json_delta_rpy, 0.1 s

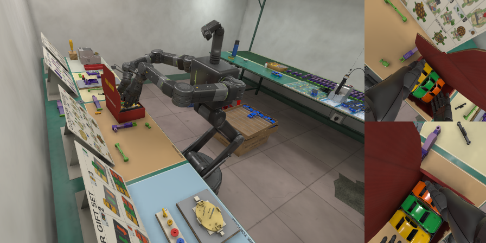R 507 -295 96, 21 88 -43, 29 -48 -83, 27, tips 55 104 74, 26 143 98, 6 149 106, -16 143 100, -40 123 85. L 507 -216 180, 17 -85 -50, -32 -53 79, 26, tips 55 -104 75, 27 -144 97, 4 -146 109, -17 -135 108, -40 -123 85. Base. Camera 847 877 720, -50 -68 -54, -84 52 12

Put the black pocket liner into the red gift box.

{"right": {"rotation": {"roll": -0.3, "pitch": -0.1, "yaw": -0.2}, "grip": 0.26, "middle": {"middle_x": -0.3, "middle_y": 1.0, "middle_z": -0.9}, "ring": {"ring_x": -1.5, "ring_y": 1.4, "ring_z": -1.1}}, "left": {"position": {"x": 0.8, "y": -9.1, "z": 8.0}, "rotation": {"roll": -0.7, "pitch": 0.0, "yaw": 0.0}, "grip": 0.31, "middle": {"middle_x": 0.5, "middle_y": -2.6, "middle_z": -2.6}, "ring": {"ring_x": 0.0, "ring_y": -2.5, "ring_z": -2.6}}}
